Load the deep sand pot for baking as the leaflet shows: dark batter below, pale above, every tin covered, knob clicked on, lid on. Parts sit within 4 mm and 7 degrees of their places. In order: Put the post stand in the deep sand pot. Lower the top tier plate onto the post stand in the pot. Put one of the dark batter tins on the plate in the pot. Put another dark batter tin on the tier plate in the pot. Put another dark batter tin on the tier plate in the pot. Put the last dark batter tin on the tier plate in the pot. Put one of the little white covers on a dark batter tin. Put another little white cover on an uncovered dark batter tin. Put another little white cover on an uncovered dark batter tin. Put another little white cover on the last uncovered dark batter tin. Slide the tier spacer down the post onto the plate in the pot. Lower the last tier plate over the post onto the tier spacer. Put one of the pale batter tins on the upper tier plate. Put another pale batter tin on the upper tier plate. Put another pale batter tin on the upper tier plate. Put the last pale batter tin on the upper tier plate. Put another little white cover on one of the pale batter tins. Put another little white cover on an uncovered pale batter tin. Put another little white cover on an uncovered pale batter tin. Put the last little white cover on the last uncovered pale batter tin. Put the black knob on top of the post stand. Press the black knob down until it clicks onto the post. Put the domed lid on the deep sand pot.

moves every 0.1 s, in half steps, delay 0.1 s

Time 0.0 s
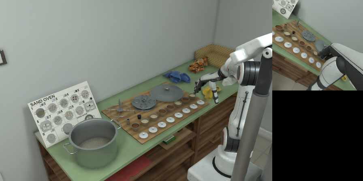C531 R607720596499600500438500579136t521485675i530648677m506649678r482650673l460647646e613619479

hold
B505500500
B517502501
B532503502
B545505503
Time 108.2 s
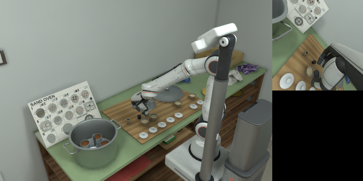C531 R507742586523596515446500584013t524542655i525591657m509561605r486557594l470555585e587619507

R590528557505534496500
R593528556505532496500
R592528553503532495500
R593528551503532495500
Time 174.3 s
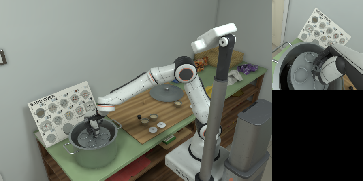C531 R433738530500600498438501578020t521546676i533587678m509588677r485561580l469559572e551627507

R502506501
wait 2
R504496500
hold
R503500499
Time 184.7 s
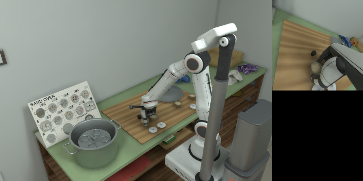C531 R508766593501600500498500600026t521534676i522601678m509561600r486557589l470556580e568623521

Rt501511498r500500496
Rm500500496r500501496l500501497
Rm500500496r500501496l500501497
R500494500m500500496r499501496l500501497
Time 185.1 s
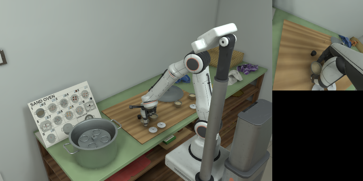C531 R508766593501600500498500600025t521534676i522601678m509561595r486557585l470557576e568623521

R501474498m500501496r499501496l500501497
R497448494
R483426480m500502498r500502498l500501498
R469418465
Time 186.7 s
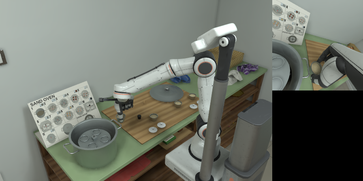C531 R468724549500600501496499600027t521534676i522601678m509564589r485561579l469559572e569621507

R427496420
R430502422497498501500
R444512439
R462516457
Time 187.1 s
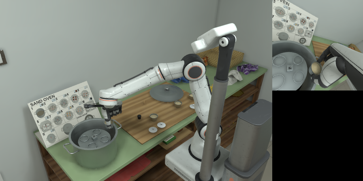C531 R451725531500600501495499600027t521534676i522601678m509564589r485561579l469559572e555625504

R482512479
R497502494
hold
hold
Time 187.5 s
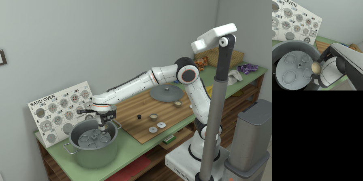C531 R448726528500600500495500600027t521534676i522601678m509564589r485561579l469559572e553627503

R503516499
R502534496
R502548496
R504550497
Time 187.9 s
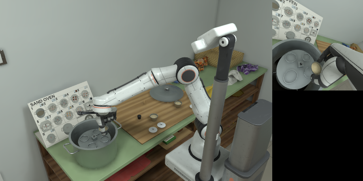C531 R448732528500600500495500600027t521534676i522601678m509564589r485561579l469559572e550628503

R503538499
R502524501
R502512501
R501506503t501508499i500492499
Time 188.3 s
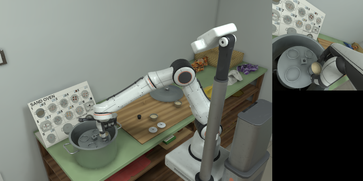C531 R448739528500600500495500600027t521534676i522601678m509564589r485561579l469559572e548629503

Rt500503500i500497500
R502500501t500499500i500501500
Rt500499500i501501500
Rt500498500i500502500
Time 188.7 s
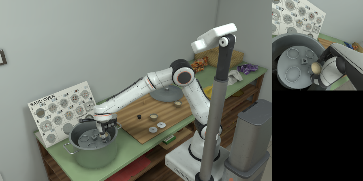C531 R448740528500600500495500600030t521532677i522602678m509564589r485561579l469559572e548629503

Rt500498500i500502500
Rt500493500i500505500m500499502r500499502l500499502
Rt500493500m500499508
Rm500499508r500497508l500499506
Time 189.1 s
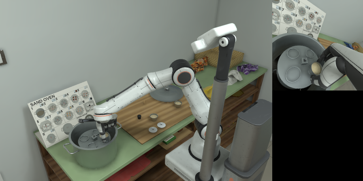C531 R448740528500600500495500600036t521528677i522606678m509563590r485560581l469559573e548629503

Ri500501500m500500509r500498506l502496506
Ri500501500m500499508l501498508
Rm500499507r501498505l501499506
hold
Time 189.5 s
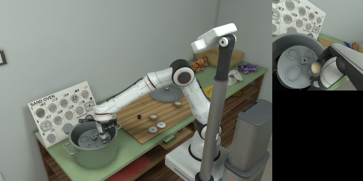C531 R448740528500600500495500600039t521525677i522608678m509562604r486557588l469555582e548629503

Rr500499504l501500502
hold
Rr499501502
Rr500501502
R502494501
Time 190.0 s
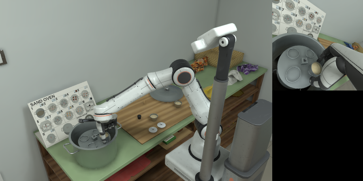C531 R448740528500600500495500600039t521525677i522609678m509562605r486557593l470555584e548629503

R502474501
R507450504
R523438521
R543444543501498498500
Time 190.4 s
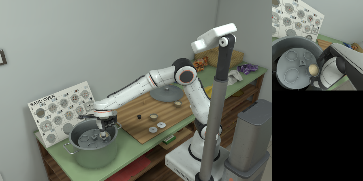C531 R451730531500600500494500600039t521525677i522609678m509562605r486557594l470555584e553626504

R559464563
R570484573500498496500t500498500i500502500
R573498575t500496500i500504500
R572506574502498496500
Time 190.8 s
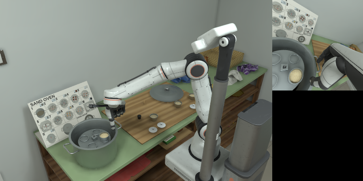C531 R464727544501600500493500600042t521523677i522610678m509562605r486557594l470555584e566622507

R573512575503498495500
R570518573501498494500
R570522573503498495500
R570526573503498495500
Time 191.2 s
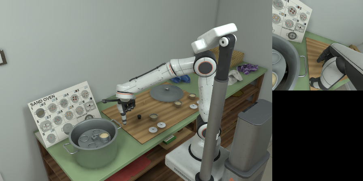C531 R481732562505600500490501600045t521521677i522612678m509562605r486557594l470555584e575620509

R571530571503498495500
R570534573503498495500
R568534572503498495500
R567534570503498495500
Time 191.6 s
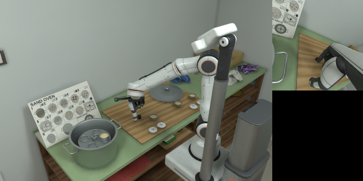C531 R494738576509600500488501599045t521521677i522612678m509562605r486557594l470555584e580620510

R567536570505498496500
R569538571505498496500
R569538571503498495500
R566536571503498495500
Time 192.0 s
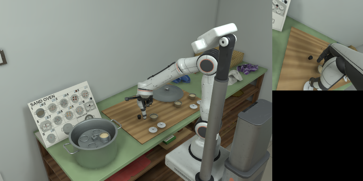C531 R509746591512599500486501599045t521521677i522612678m509562605r486557594l470555584e580620512

R565536569505498496500
R561534564505500496500
R550528551504500497500
R535518537504500497500
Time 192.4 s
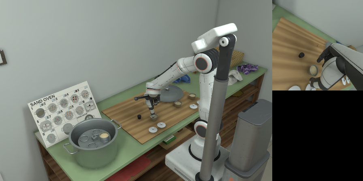C531 R521753605515599501485501599045t521521677i522612678m509562605r486557594l470555584e577621517

R519508519
hold
hold
hold
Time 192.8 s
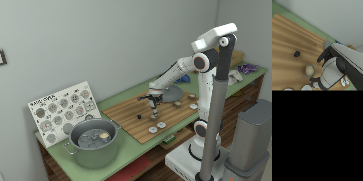C531 R524755607515599502485500599045t521521677i522612678m509562605r486557594l470555584e577621518

R500516496
R501532494
R502544496
R501544498
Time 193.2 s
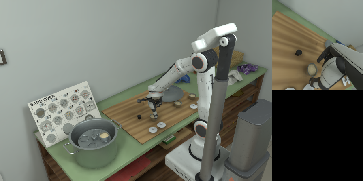C531 R524762607516599502486500599045t521521677i522612678m509562605r486557594l470555584e574622521

R501536498
R501522498
R502508501
hold
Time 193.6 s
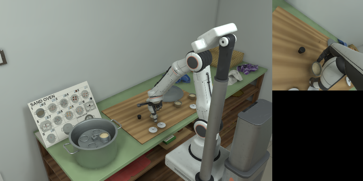C531 R524766607516599502486500599045t521521677i522612678m509562605r486557594l470555584e570623524

hold
Rt500505500i500497500
Rt500510500i500492500
Rt500513500i500488500
Rt500512500i500488500
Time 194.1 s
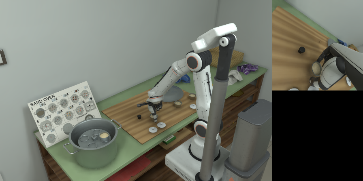C531 R524766607516599503486500599035t521528677i522607678m509562605r486557594l470555584e570623524

Rt500501500i500498500
Rt500503499i500495499m500500498r500500498l500500499
Rt501508498i501491498m500500495r500500496l501500496
Rt501510498i501490498r500500496
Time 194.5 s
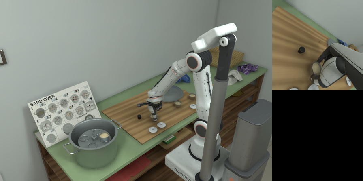C531 R524766607516599503486500599028t521532677i522602678m509562604r486557593l470556584e570623524

Rt501511498i501489498m500500495r500500496l501501496
Rm500500496r500500496l501501496
Rm500500496r500500496
Ri501489498m500500496r500501496l500501497
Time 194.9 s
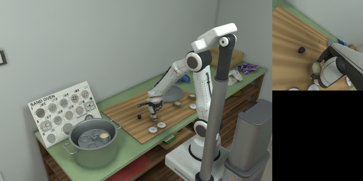C531 R524766607516599503486500599027t521533676i522601678m509562597r486557587l470557578e570623524

Rm500500496r499501496l500501497
R501496498m500500496r499501496l500501497
R501474498m500501496l500501497
R496448495r500502498l500501498
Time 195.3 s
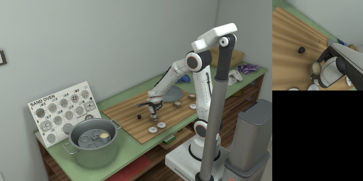C531 R524764607516599503486500599027t521533676i522600678m509562591r486558582l469558574e571622523

R475426482502496501500m500502498r500502498l500501498
R455422465500490500500
R437430453498482499500r499502499
R425444445498474499500
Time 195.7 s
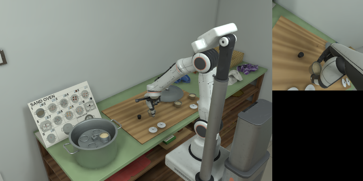C531 R517750602515599504481499598028t521533676i522600678m509564589r486559580l469559572e579620514

R418452441498466499500
R419458439498464499500
R422460443497464501500
R423462441497464501500
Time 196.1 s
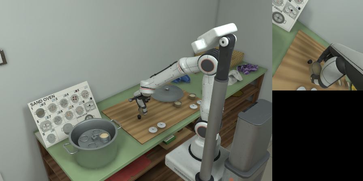C531 R500740589515598508458499591027t521533676i522600678m509564589r485561580l469559572e582620509

R425462445496464503500
R425464445496462503500
R427464445497462501500
R429468446497464501500
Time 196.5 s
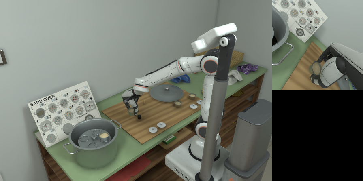C531 R481732576513598512432500574027t521533676i522600678m509564589r485561580l469559572e583620508

R425470445496464503500
R424472444498462504500
R420474442499462502500
R421478440497464501500
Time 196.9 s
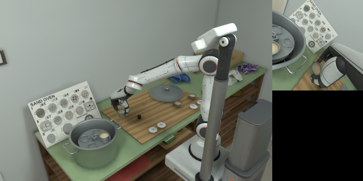C531 R467727566509598515417500556027t521533676i522600678m509564589r485561580l469559572e579620509

R417484438496464503500
R413490438498464504500
R413496438498466504500
R416502437496470503500
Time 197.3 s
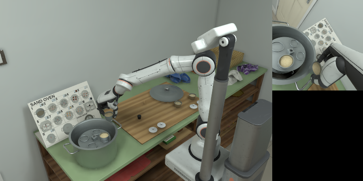C531 R448724553506598516405501532027t521533676i522600678m509564589r485561580l469559572e569621511

R433508451496482503500
R452514463498490504500
R476510481
hold
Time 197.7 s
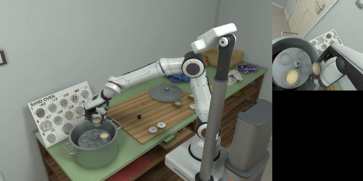C531 R435727543504599516402501520027t521534676i522600678m509564589r485561580l469559572e560624512

hold
hold
R500516504498500504500
R497534510
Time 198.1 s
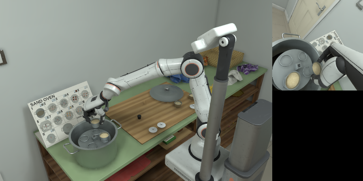C531 R434727543503599516402500520027t521534676i522600678m509564589r485561580l469559572e560624512

R498548508499500502500
R501548503
R503540499
R503524499
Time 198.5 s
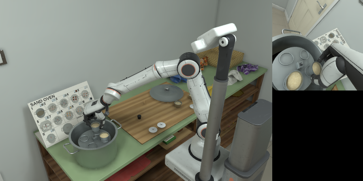C531 R433738544502599515402499520027t521534676i522600678m509564589r485561580l469559572e556626513

R503512499
R500506500t500508499i501492499
R500502500t500503500i500497500
Rt500499500i500501500
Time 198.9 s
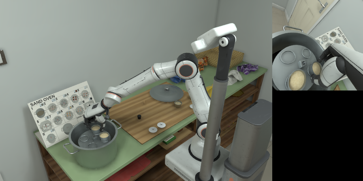C531 R433740544502599515402499520028t521533676i522600678m509564589r485561580l469559572e555626514

Rt500499500i500501500
Rt500498500i500502500
Rt500498500i500502500
Rt500494500i500506500m500499502r500499502l500499502
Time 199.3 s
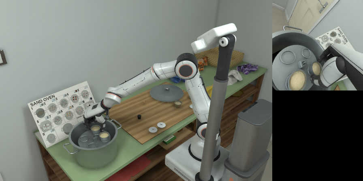C531 R433740544502599515402499520031t521531677i521603678m509564589r485561580l469559572e555626514

Rt500494500m500499508r500498506
Ri500504500m500497511r500499505l500499506
Rm500498510r500498510l502496506
Rm500500507l501498507
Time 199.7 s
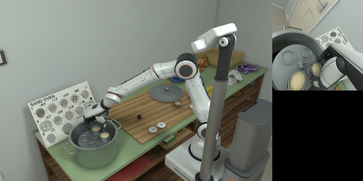C531 R433740544502599515402499520038t521525677i521608678m509561600r486558587l469557578e555626514

Rt500499500m500501504r500499506l501499506
Rm500501503r500500503
hold
Rm500500501l501500501
hold
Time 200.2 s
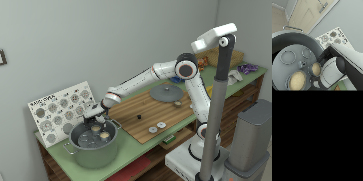C531 R433740544502599515402499520040t521524677i521608678m509562605r486557594l470555584e555626514

hold
hold
hold
R504496500
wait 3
R502472501
R507446504
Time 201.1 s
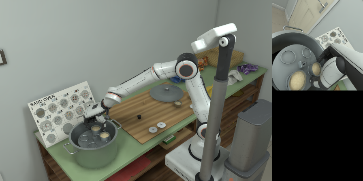C531 R433738544502599515402499520040t521524677i521608678m509562605r486557594l470555584e556626513

R530434520
R558444540t500498500i500502500
R578464557498500499500t500496500i500504500
R584486563t500497500i500503500
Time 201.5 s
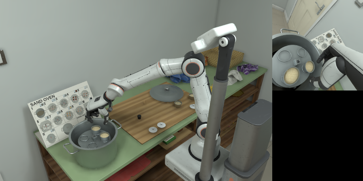C531 R441727550501599515402498520041t521523677i521610678m509562605r486557594l470555584e568622512

R588500565496498498500
R585506561
R582508559498500499500
R578510557498500499500
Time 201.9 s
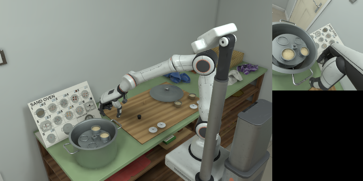C531 R459727563500599513402498519044t521521677i521612678m509562605r486557594l470555584e578620511

R576512556496498498500
R576514558
R579516560
R582518559496500498500
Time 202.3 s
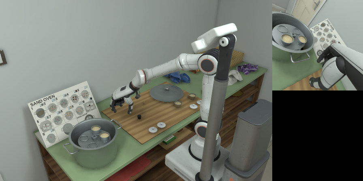C531 R478730577500599511402498518044t521521677i521612678m509562605r486557594l470555584e583620510

R585520561496498498500
R587522567497498496500
R588524565497498496500
R588526565
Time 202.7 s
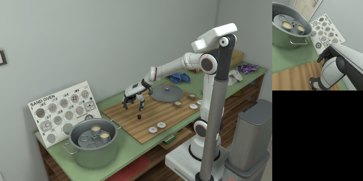C531 R493734589499600509401498516044t521521677i521612678m509562605r486557594l470555584e583620512

R590524566496500498500
R590524566
R587524567497498496500
R586524564497498496500
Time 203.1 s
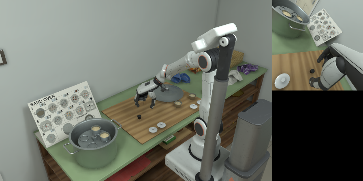C531 R512739603498600507401497516044t521521677i521612678m509562605r486557594l470555584e582620519

R589524567497498496500
R586524564497498496500
R588524565497498496500
R588522565496498498500
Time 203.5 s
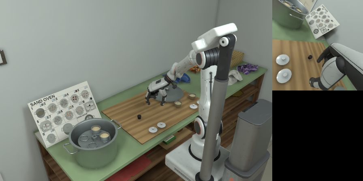C531 R533745618499600505401498514044t521521677i521612678m509562605r486557594l470555584e583623531

R588522565496500498500
R586524564497500496500
R584524563497498496500
R586522564497498496500
